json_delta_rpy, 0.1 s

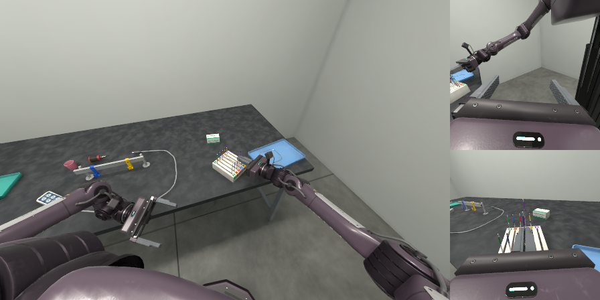R 632 139 101, 35 93 -14, 93 -36 0, 1. L 247 280 118, 12 -99 -7, -97 -11 -23, 110. Camera 132 32 630, 68 25 -68, 35 -94 0

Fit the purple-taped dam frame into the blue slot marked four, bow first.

{"right": {"position": {"x": 0.0, "y": 0.6, "z": -2.2}, "rotation": {"roll": -0.1, "pitch": 0.1, "yaw": -0.4}, "grip": 0.00}}
